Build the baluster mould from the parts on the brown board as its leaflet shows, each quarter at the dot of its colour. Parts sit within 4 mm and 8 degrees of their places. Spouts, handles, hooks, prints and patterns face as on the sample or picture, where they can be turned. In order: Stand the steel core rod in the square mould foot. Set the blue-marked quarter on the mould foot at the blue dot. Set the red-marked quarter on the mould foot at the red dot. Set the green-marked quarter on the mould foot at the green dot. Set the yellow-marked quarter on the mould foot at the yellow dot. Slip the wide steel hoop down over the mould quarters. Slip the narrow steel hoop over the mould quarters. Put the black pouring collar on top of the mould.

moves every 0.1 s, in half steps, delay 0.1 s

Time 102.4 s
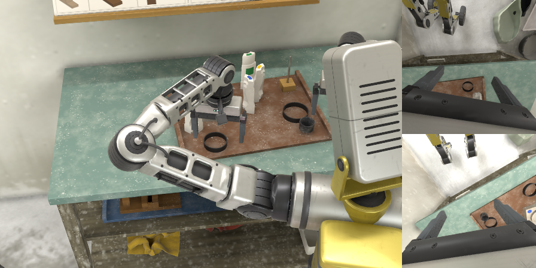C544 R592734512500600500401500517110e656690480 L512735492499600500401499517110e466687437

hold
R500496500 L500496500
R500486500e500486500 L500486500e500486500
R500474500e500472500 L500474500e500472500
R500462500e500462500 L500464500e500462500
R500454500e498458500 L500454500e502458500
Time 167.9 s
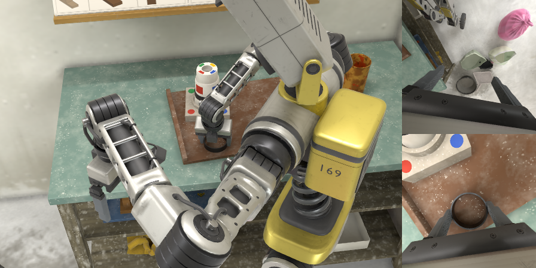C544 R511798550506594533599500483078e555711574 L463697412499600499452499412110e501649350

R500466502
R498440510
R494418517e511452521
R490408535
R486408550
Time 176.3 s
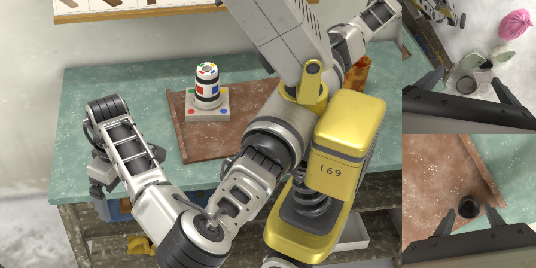C544 R587791566500600500599500483064e631678563 L463697412499600499452499412110e501649350

R500524500
R500514500
R500506500500500500479
hold
hold
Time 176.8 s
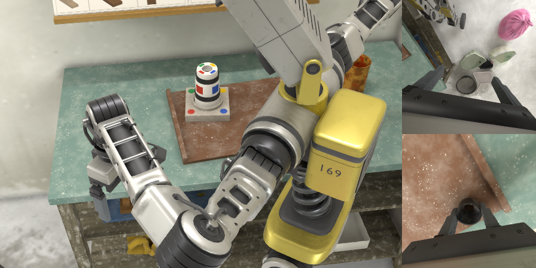C544 R587796566500600500599500483048e626680568 L463697412499600499452499412110e501649350

R500500500500500500492
R500498500
R500484500
R496466501
R480452507
R459444515
R434442525
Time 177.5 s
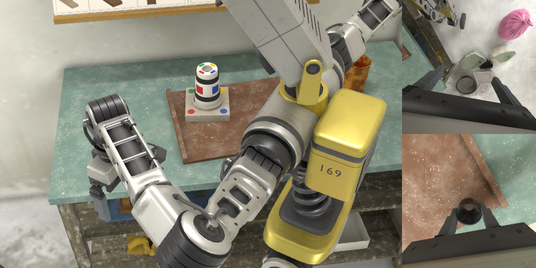C544 R585789566500600500599500483048e629677565 L463697412499600499452499412110e501649350

R416444533
R407446535
R405444535
R405444537
R405444537
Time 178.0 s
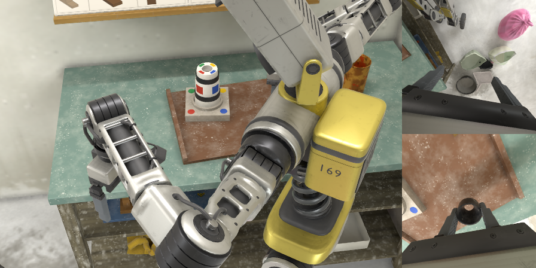C544 R563773575500600500599500483048e624680569 L463697412499600499452499412110e501649350

R405444537
R405446537
R405446535
R405448535
R403452536e416508525
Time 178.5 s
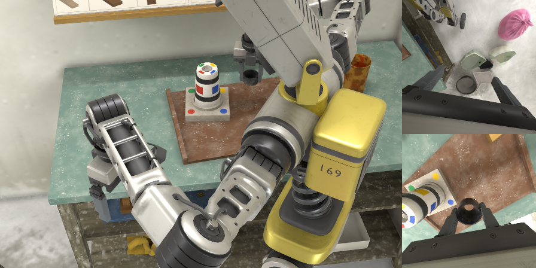C544 R535756586500600500599500483048e602687580 L463697412499600499452499412110e501649350

R401456534e407500521
R404462531
R411470528
R431486523
R451502515
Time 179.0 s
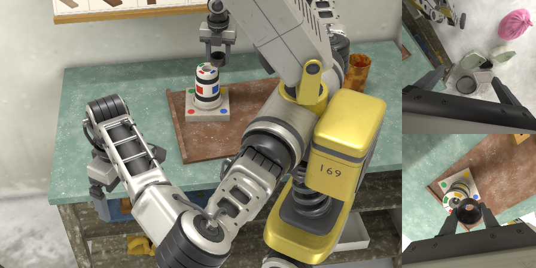C544 R511747594501600500599499483048e582687583 L463697412499600499452499412110e501649350

R473516508
R491524504
R498520501
R500510500
hold
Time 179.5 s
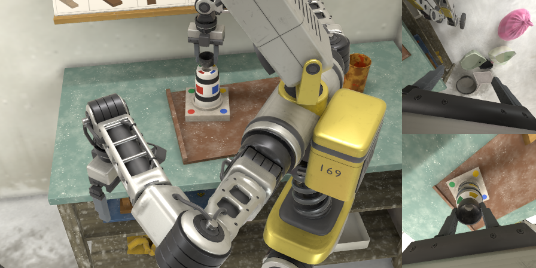C544 R504750597500600500599500483048e575689583 L463697412499600499452499412110e501649350

hold
hold
R502502499
R502504499
R502508500
R500512500
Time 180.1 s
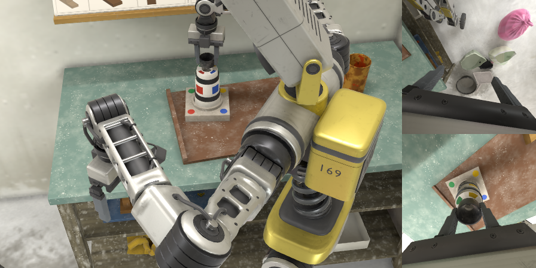C544 R504751596500600500599500483048e575689583 L463697412499600499452499412110e501649350

R500514500
R500514500
R500514500
R500514500
R500508500
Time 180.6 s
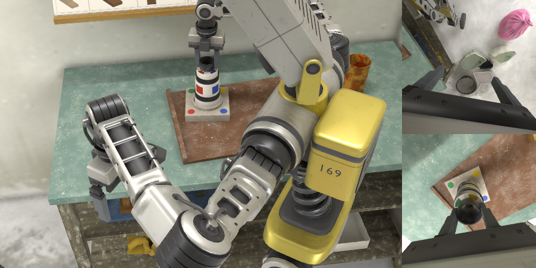C544 R504755596500600500599500483048e575691583 L463697412499600499452499412110e501649350

hold
hold
R500500500500500500516
R502496500
R502478500
R500458498
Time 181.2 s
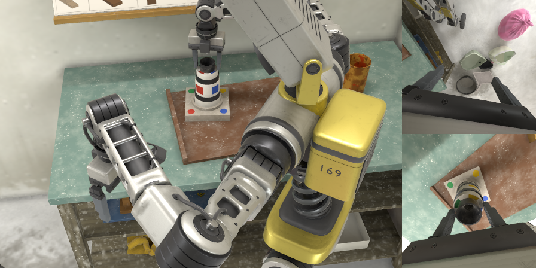C544 R505755596500600500599500483064e575690583 L463697412499600499452499412110e501649350

R506444491
R515440481e522472503
R534450461
R551464442
R559474434
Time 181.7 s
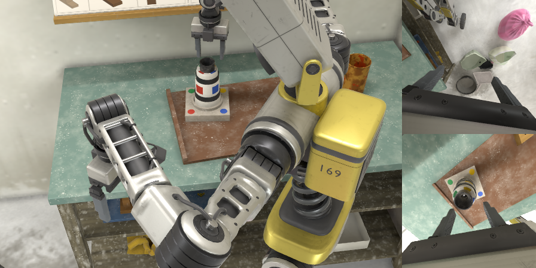C544 R508742592500600501599500483064e580685584 L463697412499600499452499412110e501649350

R559480434
R548484446
R534488461
R517496479
hold
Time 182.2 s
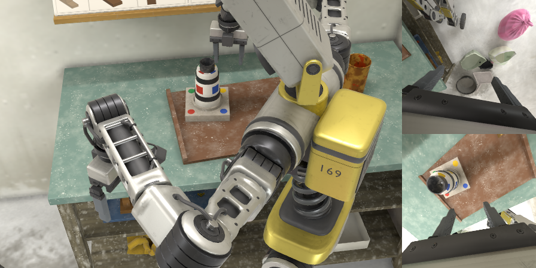C544 R522736576500600501599500483064e594684582 L463697412499600499452499412110e501649350

hold
hold
hold
hold
hold
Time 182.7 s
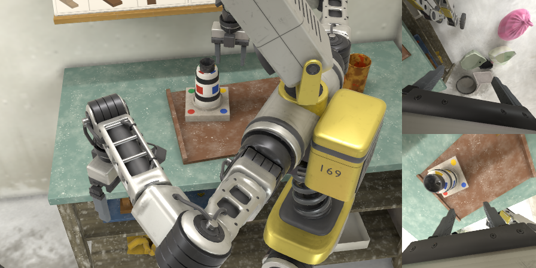C544 R523736576500600500599500483064e594684582 L463697412499600499452499412110e501649350

hold
hold
hold
hold
hold
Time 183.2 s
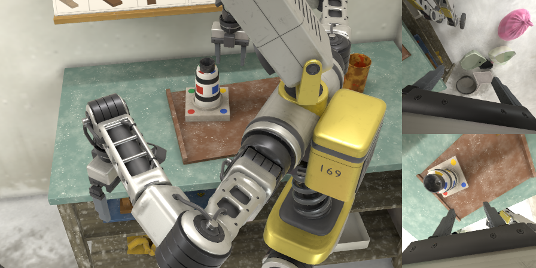C544 R523736576500600500599500483064e594684582 L463697412499600499452499412110e501649350

done
